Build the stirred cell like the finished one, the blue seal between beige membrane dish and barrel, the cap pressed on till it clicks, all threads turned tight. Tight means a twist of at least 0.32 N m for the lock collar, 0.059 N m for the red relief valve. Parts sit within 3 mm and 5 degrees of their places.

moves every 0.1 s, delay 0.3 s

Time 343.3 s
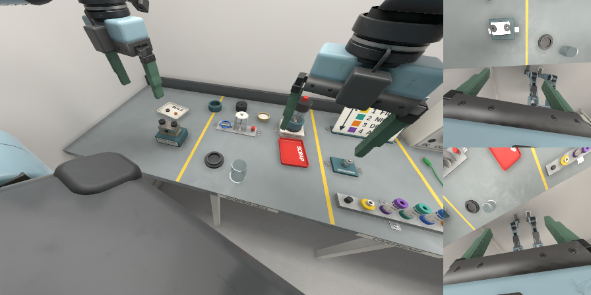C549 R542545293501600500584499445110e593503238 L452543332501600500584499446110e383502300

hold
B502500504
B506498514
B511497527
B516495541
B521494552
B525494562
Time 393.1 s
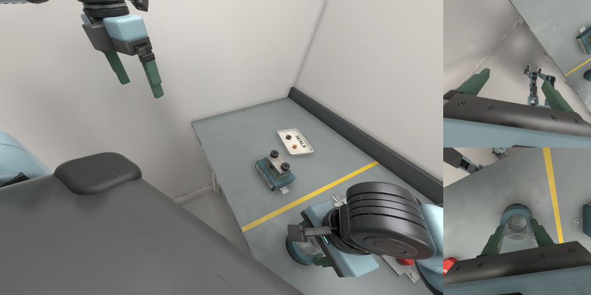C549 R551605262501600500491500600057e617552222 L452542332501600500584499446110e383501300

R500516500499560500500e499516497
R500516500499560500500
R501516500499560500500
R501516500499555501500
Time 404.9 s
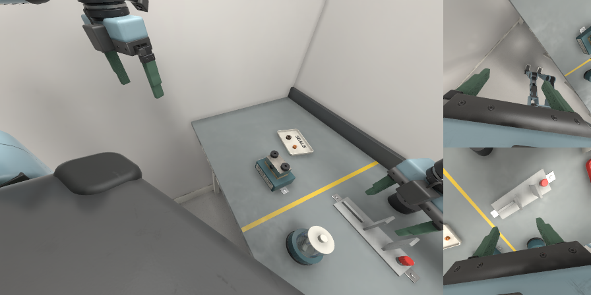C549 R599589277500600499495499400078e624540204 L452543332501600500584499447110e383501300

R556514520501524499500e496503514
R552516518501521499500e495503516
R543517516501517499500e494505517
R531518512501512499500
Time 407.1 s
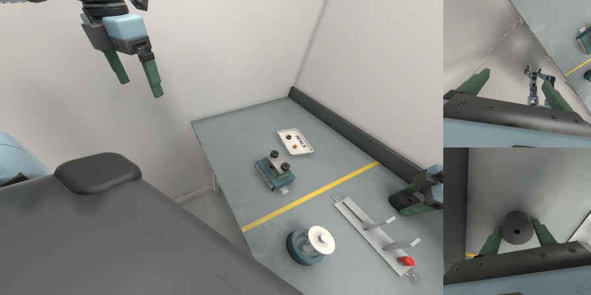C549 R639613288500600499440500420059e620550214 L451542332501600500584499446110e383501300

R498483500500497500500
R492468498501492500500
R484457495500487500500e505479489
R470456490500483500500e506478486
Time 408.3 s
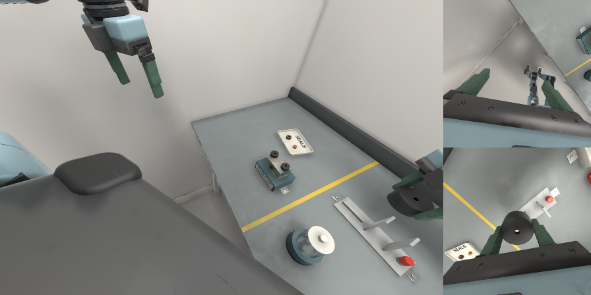C549 R602585277500600501500501400059e624538203 L451542332501600500584499447110e383501300

R441490482500476501500
R441491481500477501500
R443492482499479501500
R450495484499483501500
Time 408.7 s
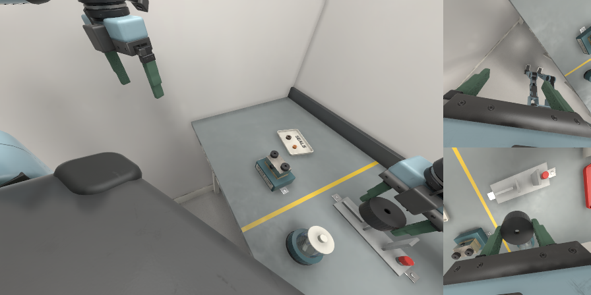C549 R576581269501600500536500407059e623536208 L452543332501600500584499447110e383501300

R459499487499487501500e488494524
R473504492500492501500
R486506496500496500500
R494505499
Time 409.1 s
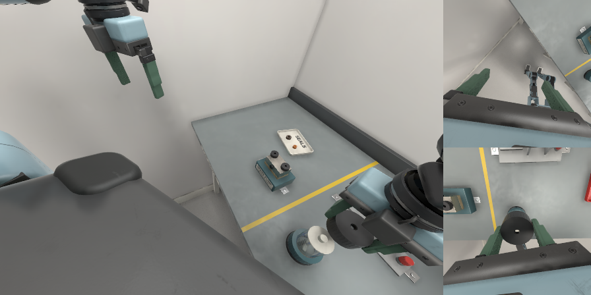C549 R555578263500600500560500420059e618533220 L452543332501600500584499446110e383501300

R498502500
R500500500500500501500
hold
hold
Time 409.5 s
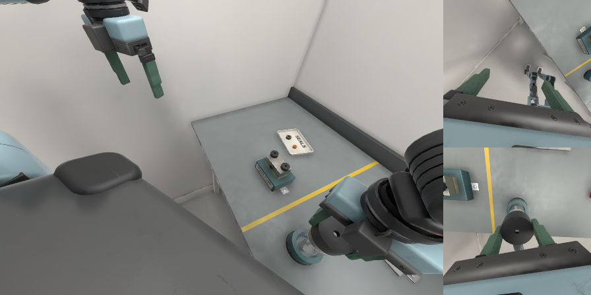C549 R551580262500600500563500422059e616534222 L452543332501600500584499447110e383501300

hold
R500504500
R500509500
R500510500500500499500
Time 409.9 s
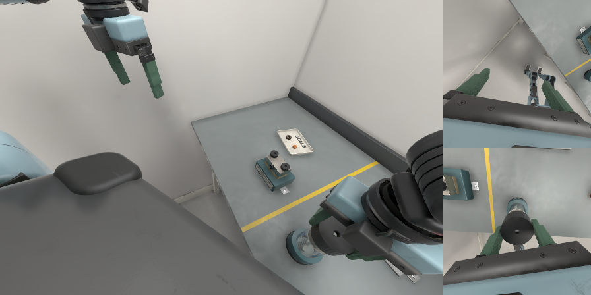C549 R551580262499600500563500422059e617534222 L452543332501600500584499447110e383501300

R500510499
R500509499
R501508500
R500508500
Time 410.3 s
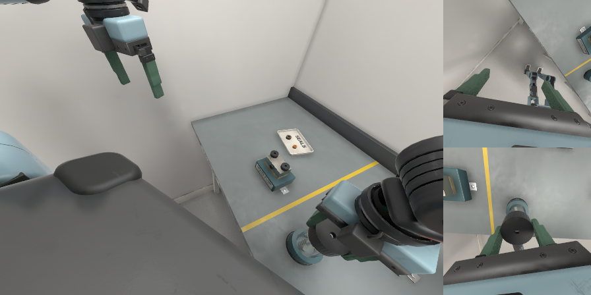C549 R551584262500600500563500422059e617536222 L452543332501600500584499447110e383501300

R500508500
R500508500
R500507500
R500509500
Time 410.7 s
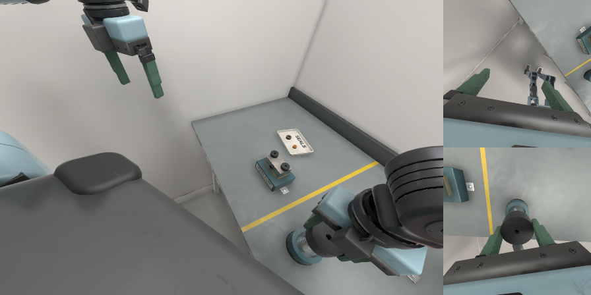C549 R551588262500600500563500422059e617538222 L452543332501600500584499447110e383501300

R500512500
hold
R500512499
hold
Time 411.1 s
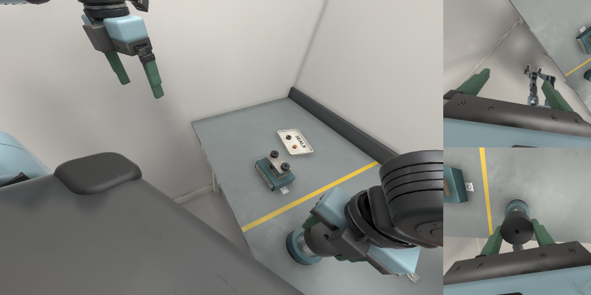C549 R551589262500600500562500422059e617539222 L452543332501600500584499446110e383501300

hold
R500508500
R500505500
R500502500
R500501500500500500513
R500500500
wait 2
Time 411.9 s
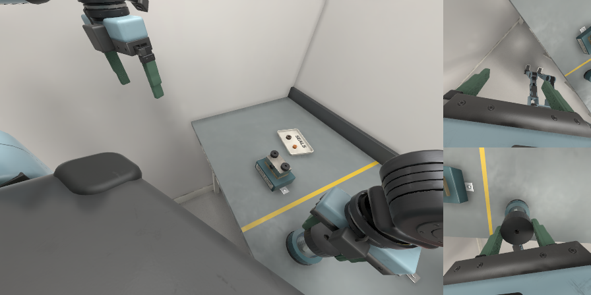C549 R551589262500600500562500422060e617539222 L452543332501600500584499447110e383501300

R500499500
R500493500
R500486500
R502480500500497500500
R506476499500494500460
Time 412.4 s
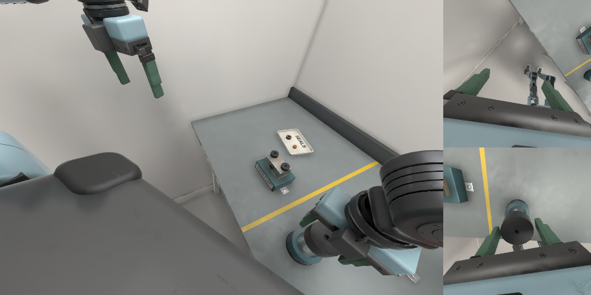C549 R551588262500600500562500422072e617538222 L452542332501600500584499447110e383501300

R520482497500488500500
R535492496500481500500e515498468
R547501494500474500500
R553507494500468500500
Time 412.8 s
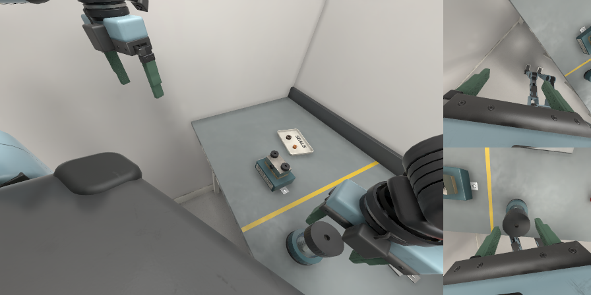C549 R553579261500600500568500427061e619534218 L452543332501600500584499447110e383501300

R554510494501465500500
R553511494501464499500
R552514494500464499500
R550518494500464499500
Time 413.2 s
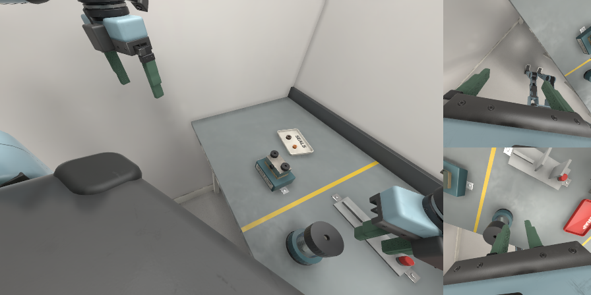C549 R574580259500600500592500460032e625538199 L452542332501600500584499446110e382501300

R547525494501465499500e502507468
R542532495501467499500
R531534497500472499500
R519533498500479499500
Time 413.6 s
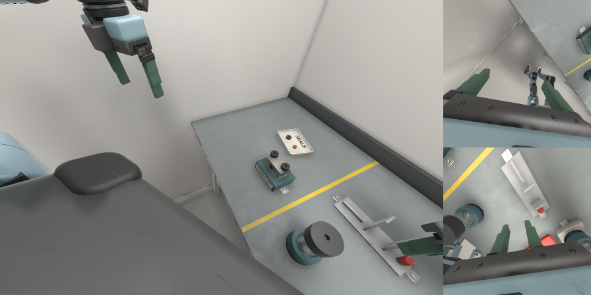C549 R597587255500600500599500513032e627543183 L452542332501600500584499446110e383502300

R509525499500487500500
R503516500500493500500
R500508500
hold
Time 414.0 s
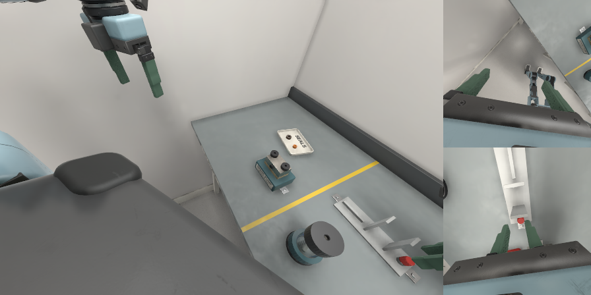C549 R609602253500600500588500548032e626547178 L451542332501600500584499446110e383501300

hold
hold
hold
R502505500
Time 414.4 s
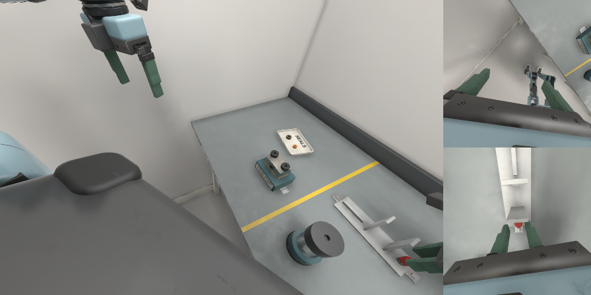C549 R609605253500600500586500552032e627548178 L451542332501600500584499446110e383501300

R503510499
R503513498
R501514499501500500500
R500512500
R500508500500500500478
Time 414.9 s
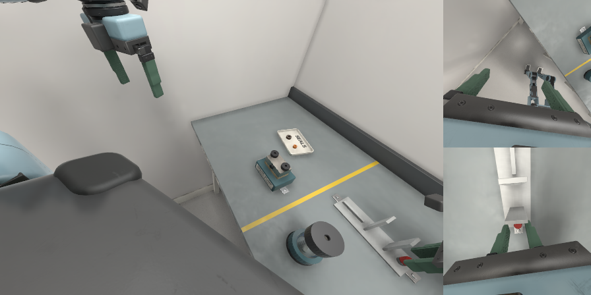C549 R610607253500600500586500552032e626549178 L451542332501600500584499446110e383501300

R500504500
hold
hold
R500499500
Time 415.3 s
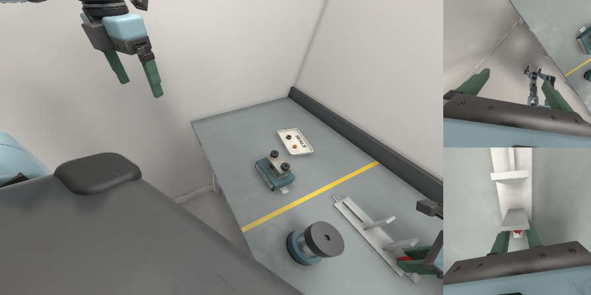C549 R610612253500600500586500552020e626550177 L451542332501600500584499446110e383501300

R500493500
R500484500
R500470500e501487500
R499460500500498500500
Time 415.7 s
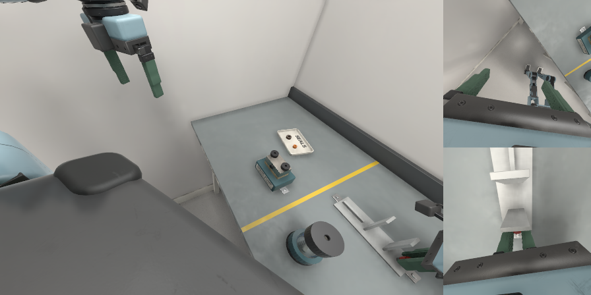C549 R610611253500600501586500552017e626550177 L451542332501600500584499446110e383501300

R493459501500489500500
R485465502500479500500
R473471503500469499500
R463477505500462499500
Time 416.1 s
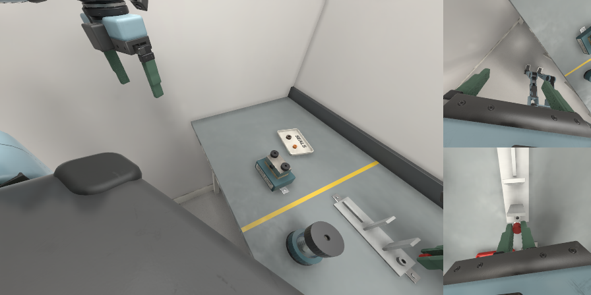C549 R609596253500600501582500558017e627544178 L451542332501600500584499447110e383501300

R460483505499460500500e499493526
R460487505499459500500e499492525
R461489505500459500500
R461490505500459501500
